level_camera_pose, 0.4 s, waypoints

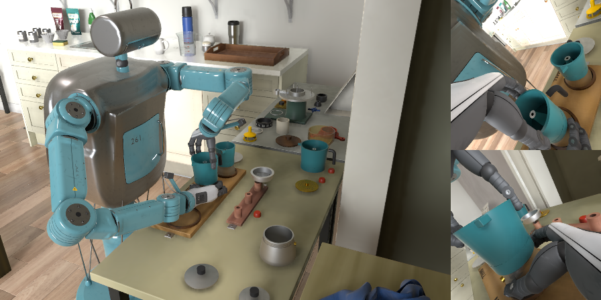R -75 697 1165, -1 30 95, 100 0 1, 71, tips 15 2 125, 25 85 125, 7 90 125. L -82 600 1168, -1 100 0, 61 1 -80, 78, tips 16 3 125, 24 -90 126, 6 -89 125. Base. Camera 740, -1 44 90, 100 2 0
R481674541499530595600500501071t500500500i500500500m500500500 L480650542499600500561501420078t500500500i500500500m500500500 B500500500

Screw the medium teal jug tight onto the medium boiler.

R481675541499530595600500501056t501541494i497478497m499480497 L479649542499600500543500410083t500503500i500497500m500498500
